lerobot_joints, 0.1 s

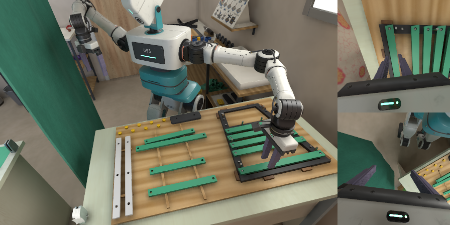R joints -11 130 39 124 -45 85 -130, 310 -250 266, 0 0 -100, 0 100 0, 128. L joints 81 95 -84 75 -88 87 -67, 318 674 68, 0 0 -100, -73 -68 0, 34. Torso joints 263. Base. Camera 873 643 724, -61 -47 -64, -54 84 -10
{"right_j1.pos": -11.3, "right_j2.pos": 130.0, "right_j3.pos": 38.5, "right_j4.pos": 124.2, "right_j5.pos": -45.5, "right_j6.pos": 84.5, "right_j7.pos": -130.1, "right_grip.pos": 100, "left_j1.pos": 80.9, "left_j2.pos": 95.1, "left_j3.pos": -84.0, "left_j4.pos": 75.0, "left_j5.pos": -88.4, "left_j6.pos": 87.0, "left_j7.pos": -67.3, "left_grip.pos": 27, "t1.pos": 263.2, "forward.pos": 0.0, "left.pos": 0.0, "turn_left.pos": 0.0}

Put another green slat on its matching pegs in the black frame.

{"right_j1.pos": -11.4, "right_j2.pos": 130.0, "right_j3.pos": 38.5, "right_j4.pos": 124.2, "right_j5.pos": -45.5, "right_j6.pos": 84.5, "right_j7.pos": -130.1, "right_grip.pos": 100, "left_j1.pos": 82.8, "left_j2.pos": 92.6, "left_j3.pos": -79.6, "left_j4.pos": 77.1, "left_j5.pos": -90.3, "left_j6.pos": 93.1, "left_j7.pos": -62.6, "left_grip.pos": 27, "t1.pos": 263.2, "forward.pos": 0.0, "left.pos": 0.0, "turn_left.pos": 0.0}
